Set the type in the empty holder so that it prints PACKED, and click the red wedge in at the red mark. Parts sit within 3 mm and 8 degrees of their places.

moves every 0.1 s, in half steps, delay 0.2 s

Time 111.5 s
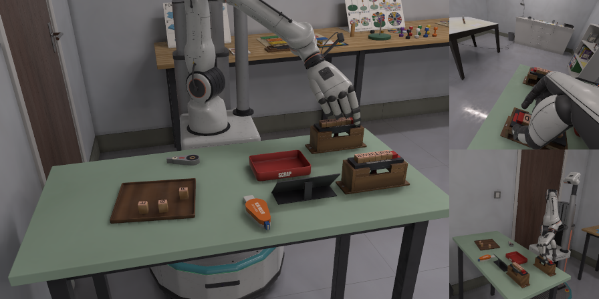C527 R593626553541591506516499401025t521534676i522600678m509562602r486557592l469557582e474528626

R500474502500500504500l501499501
R500480508498500508500l501499501
R502486516498498514500
R502492522496498522500
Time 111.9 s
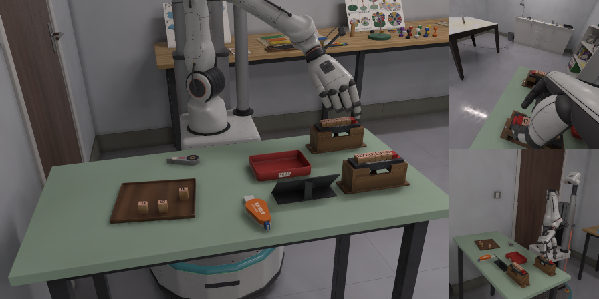C527 R593621553539592506516499401025t521534676i522599678m509562605r486557594l470556584e472528627

R502498528496498526500
R502502528496498528500
R502504524498498524500
R502506518498498518500
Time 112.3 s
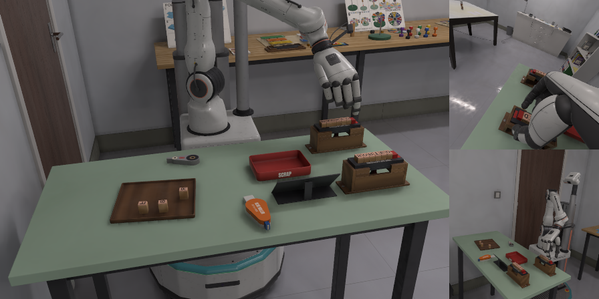C527 R593620558524597503517499401025t521534676i522599678m509562605r486557594l470556584e475528626

R500504510498498510500
R498502504500500504500
hold
hold
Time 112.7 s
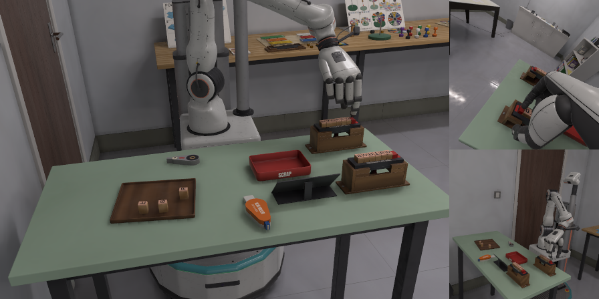C527 R593622562513599501518499402025t521534676i522599678m509562605r486557594l470556584e480528624

R500504500
R500508500502498498500
R498512500504498500500
R496512500
R496514502502500500500
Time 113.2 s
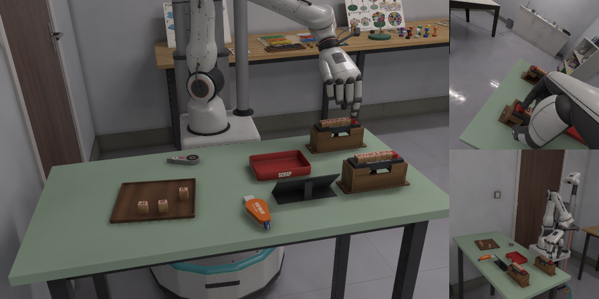C527 R593623562513599502518500402025t521534676i522599678m509562605r486557594l470556584e480528624

R496516502504502502500
R496520502
R494522502i499501501
hold
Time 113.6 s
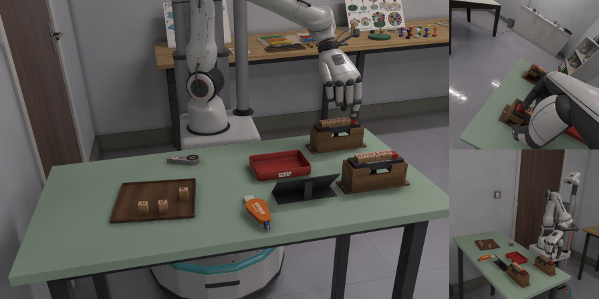C527 R593624562513599503518501402024t521534676i522598677m509562605r486557594l470556584e481528623

R494520504506500502500
hold
Ri499501501
hold
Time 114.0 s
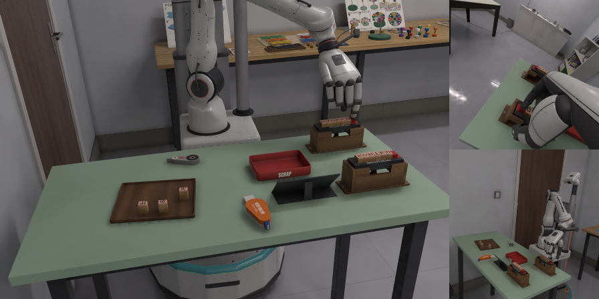C527 R593624561513599503518500402024t521534676i522598678m509562605r486557594l470556584e481528623

R496514502i499502501
R498508502i499502501
R498500500i499502501
R500490500
R500474498
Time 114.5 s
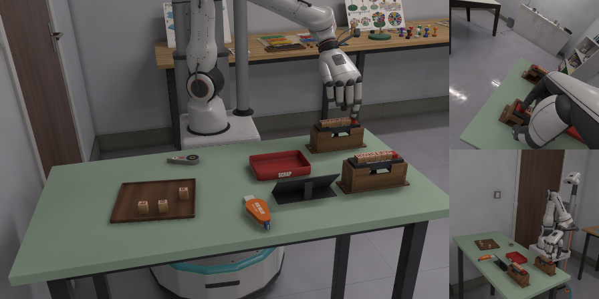C527 R593624562513599503518501402024t521534676i521598678m509562605r486557594l470556584e481529623

R498462500
R496464500i500499499
R498472500
R500470496i500499499
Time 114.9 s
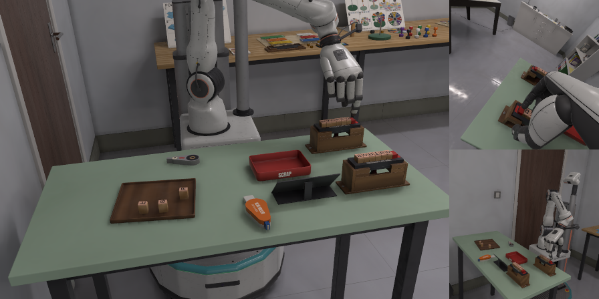C527 R593619562512599505518503402025t521534676i521600679m509562605r486557594l470556584e480529624

R500464490500500496500
R504462472500500488500
R510462454502500484500
R516462436502500480500
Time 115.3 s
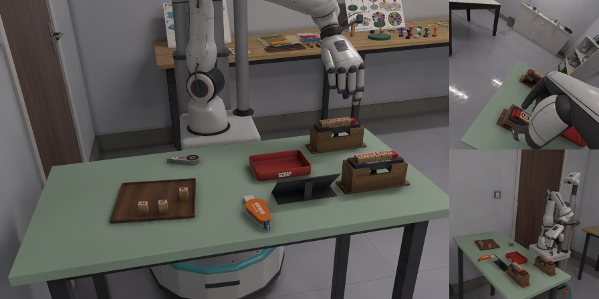C527 R593612560513599505518503402025t521534676i521599678m509562605r486557594l470556584e479528624

R518464430500500476500
R516468436500500478500
R512474448500500482500
R508482464500500486500
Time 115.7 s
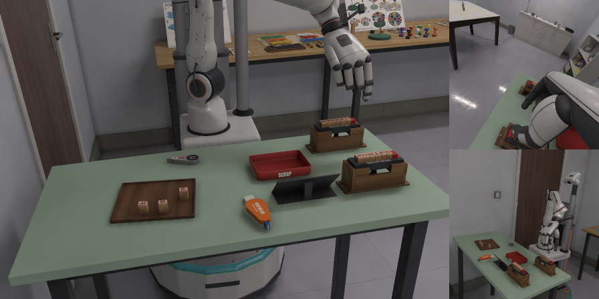C527 R598604548527596507518502402025t521534676i521599678m509562605r486557594l470556584e479528624

R504490480
R500496490498502496500
R498498498
hold
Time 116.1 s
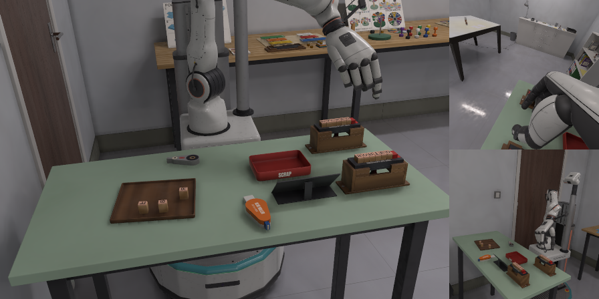C527 R601600540535593508519501402025t521534676i521599678m509562605r486557594l470556584e481529622

hold
hold
hold
R498500502
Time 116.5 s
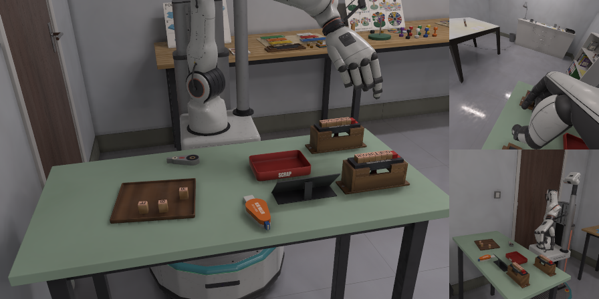C527 R601600539536593507518500402025t521534676i521599678m509562605r486557594l470556584e480529622

hold
hold
hold
hold
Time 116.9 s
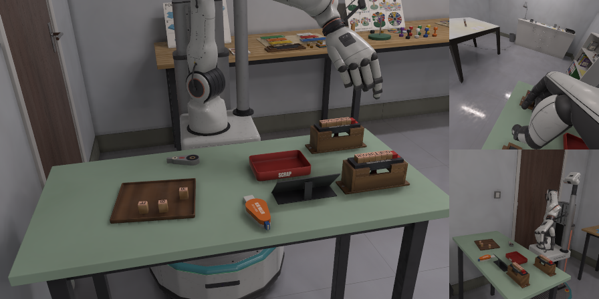C527 R601600539536593507518500402025t521534676i521599678m509562605r486557594l470556584e480529622

hold
hold
hold
hold
